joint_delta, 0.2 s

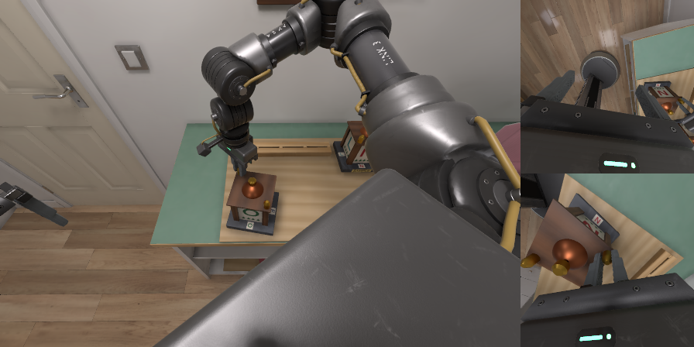R joints 106 31 -114 121 -70 4 79, 449 -216 173, 0 0 -100, 99 15 0, 17. L joints 135 30 -106 134 -67 33 -138, 375 185 362, 0 0 -100, 46 -89 0, 110. Torso joints 813. Base. Head -36 53. Camera 109 -44 660, 48 -35 -80, -59 -81 0

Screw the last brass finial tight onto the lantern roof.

R493502509496492499813494 L498500499500500498499500 B500500500
